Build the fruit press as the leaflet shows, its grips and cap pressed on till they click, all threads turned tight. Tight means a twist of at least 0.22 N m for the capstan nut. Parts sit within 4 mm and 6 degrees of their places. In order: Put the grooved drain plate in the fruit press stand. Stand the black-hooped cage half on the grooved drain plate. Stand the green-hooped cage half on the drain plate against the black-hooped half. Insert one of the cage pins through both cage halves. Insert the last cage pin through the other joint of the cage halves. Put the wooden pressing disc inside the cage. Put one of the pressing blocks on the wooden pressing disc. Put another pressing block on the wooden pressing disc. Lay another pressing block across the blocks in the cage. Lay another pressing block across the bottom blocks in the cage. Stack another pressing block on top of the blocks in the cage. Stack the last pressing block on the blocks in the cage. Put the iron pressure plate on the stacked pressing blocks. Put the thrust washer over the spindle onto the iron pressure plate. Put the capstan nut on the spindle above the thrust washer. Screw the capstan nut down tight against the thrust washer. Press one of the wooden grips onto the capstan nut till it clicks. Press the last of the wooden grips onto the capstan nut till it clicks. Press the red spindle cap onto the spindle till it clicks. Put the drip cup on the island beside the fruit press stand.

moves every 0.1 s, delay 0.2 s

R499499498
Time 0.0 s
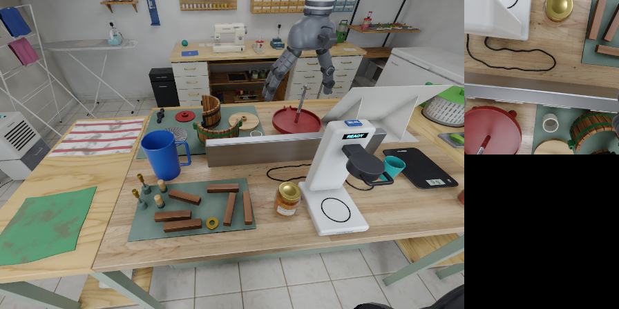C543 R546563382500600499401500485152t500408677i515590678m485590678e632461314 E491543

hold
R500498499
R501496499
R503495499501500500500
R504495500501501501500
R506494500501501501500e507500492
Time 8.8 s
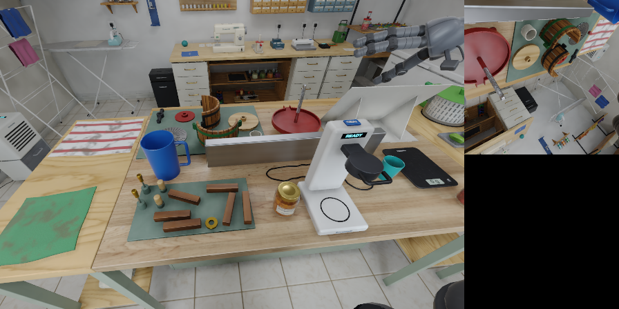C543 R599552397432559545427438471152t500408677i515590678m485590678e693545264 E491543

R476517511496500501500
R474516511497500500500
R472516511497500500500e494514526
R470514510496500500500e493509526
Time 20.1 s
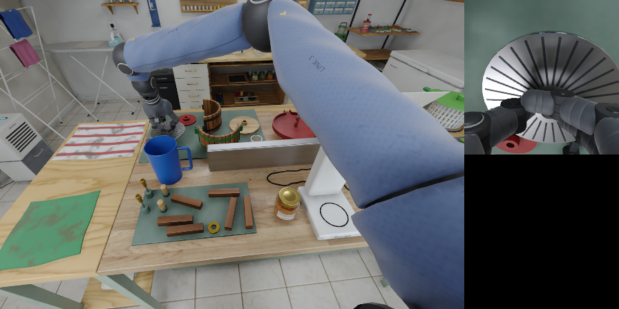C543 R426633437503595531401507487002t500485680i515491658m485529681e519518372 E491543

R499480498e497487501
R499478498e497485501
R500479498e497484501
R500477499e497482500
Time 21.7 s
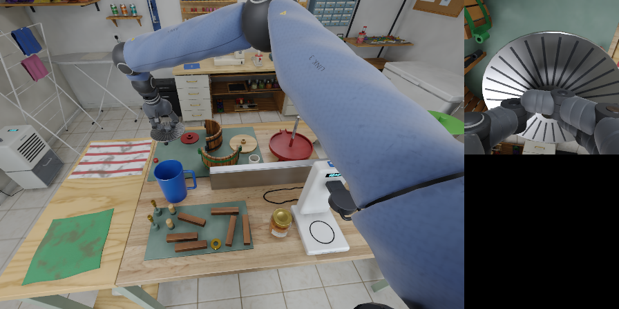C543 R426634437503595531401507487002t500485680i515491658m485529681e519518372 E491543

R500485498e497489501
R500491498e497497502
Re497501501
hold
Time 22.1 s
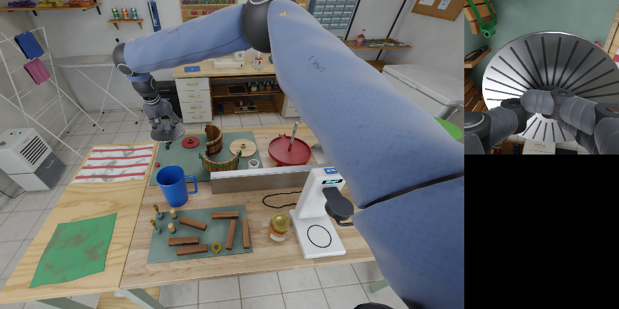C543 R426635437503595531401507487002t500485680i515491658m485529681e519520372 E491543

hold
hold
R501497498
R512496498500499500500
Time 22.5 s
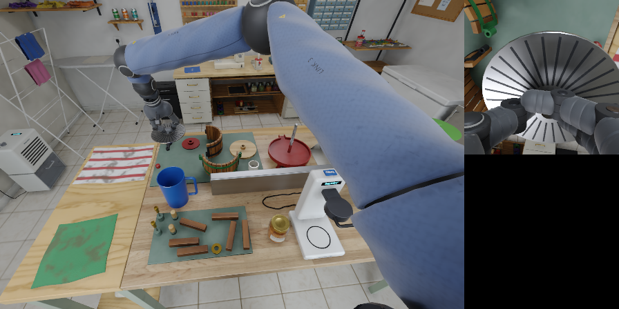C543 R426635436503595531401507487002t500485680i515491658m485529681e519521372 E491543

R525496497500497500500
R535495498500496500500
R538495497500496500500e537494506
R538495497500497500500e537493504
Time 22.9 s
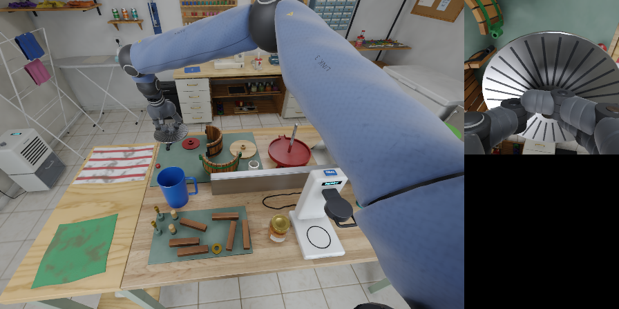C543 R433635436502595531402508484002t500485680i515491658m485529682e530519374 E491543

R536495497500497500500e537495503
R535495497500496500500e537497503
R536495497499496500500e537497502
R536496497499496500500e536498501
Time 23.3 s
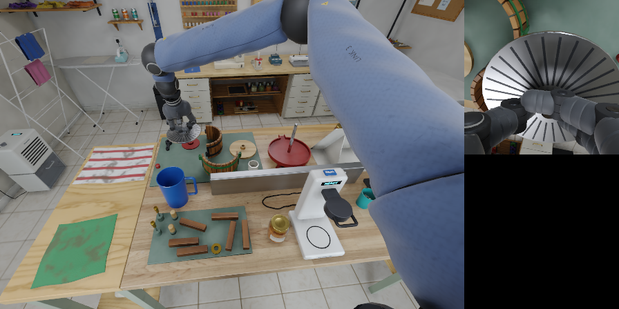C543 R448634436500595532403507479002t500485680i515491658m485529682e546515375 E491543

R537496497500497500500e537499500
R537495497500497500500e536496498
R537495497500496500500
R536494497500496500500
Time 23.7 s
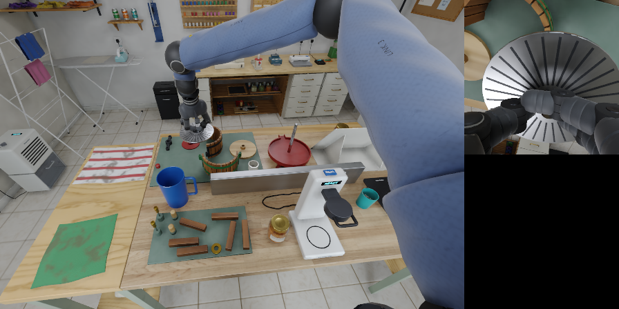C543 R464633435499595532404507474002t500485680i515491658m485529682e563513375 E491543

R536495497500496499500
R536496497499496499500
R536496497499497500500e536499493
R536495498500497500500e536499492
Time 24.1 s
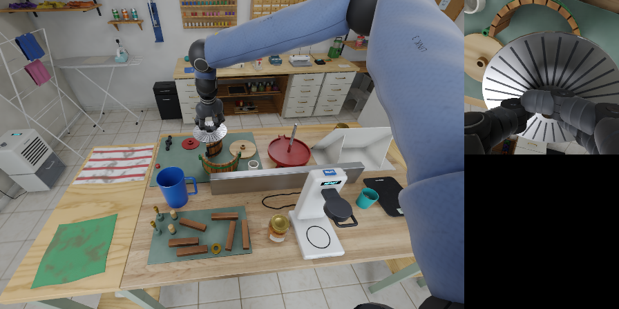C543 R480632435497595532406508468002t500485680i515491658m485529682e579512373 E491543

R537494497500496500500e536499491
R536495497500496500500e536500490
R536495497500497500500e535500489
R537495497500497499500
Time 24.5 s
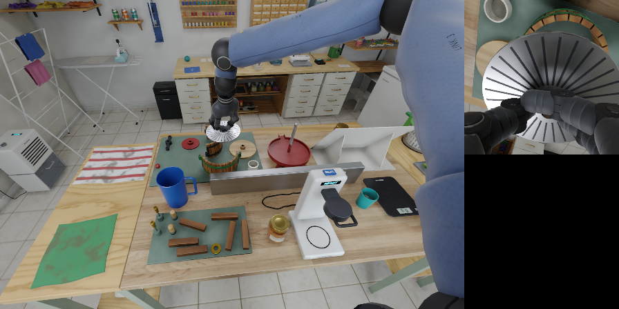C543 R495631434495595531407507463002t500485680i515491658m485529682e594510368 E491543

R536494498500496499500
R536495497500496500500
R536496497500496500500e535504486
R537496497500497500500e533503485
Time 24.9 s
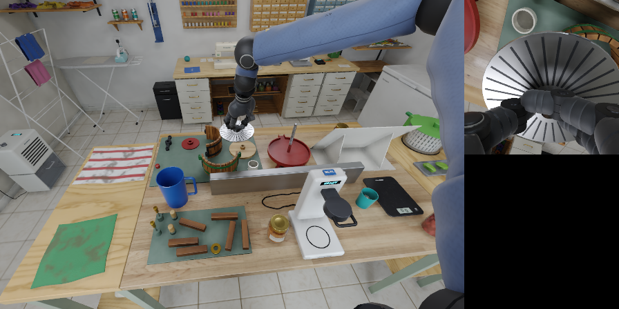C543 R511630434494595531410508458002t500485680i515491658m485529682e610510363 E491543

R535495497500497500500e532503484
R535494498500496500500e533505483
R535494498500496500500e531505483
R537496497500496499500e531505482
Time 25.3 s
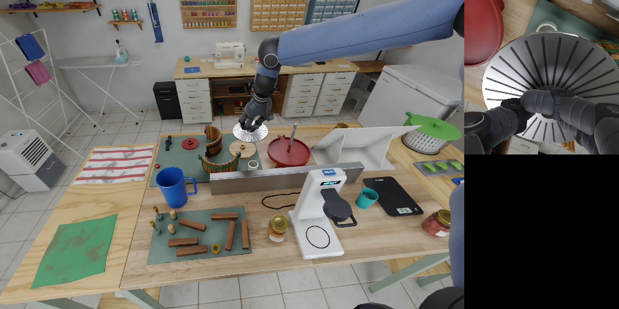C543 R527630433492595530412507453002t500485680i515491658m485529682e623511356 E491543

R537496497500497499500e531506481
R535495497500497500500e532512481
R534495498500497500500e534521482
R531495498500497500500e529520484
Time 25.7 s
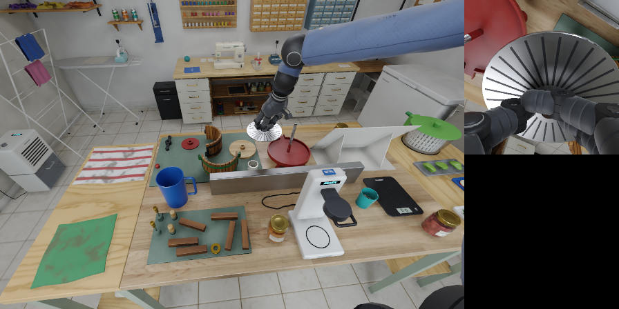C543 R543629433491595530415508448002t500485680i515491658m485529682e637513347 E491543

R526496498500497500500e521512486
R514496498
hold
hold
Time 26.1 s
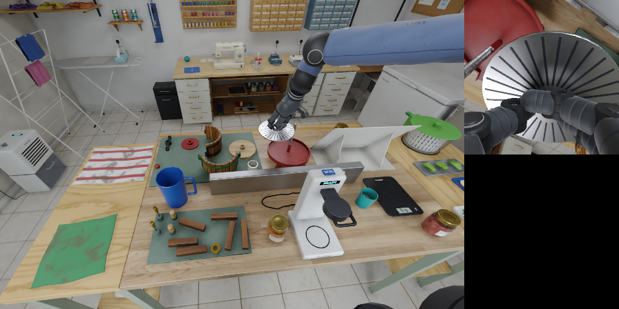C543 R555628432489595529417507444002t500485680i515491658m485529682e646518342 E491543

hold
R508499506
R519500514
R525502519
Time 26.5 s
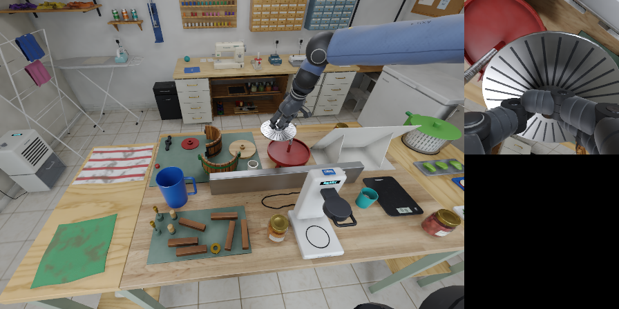C543 R555628433489595529417507444002t500485680i515491658m485530682e646518341 E491543

R526502521500500501500
R527502522499499501500e503505499
R527501523
R527500523
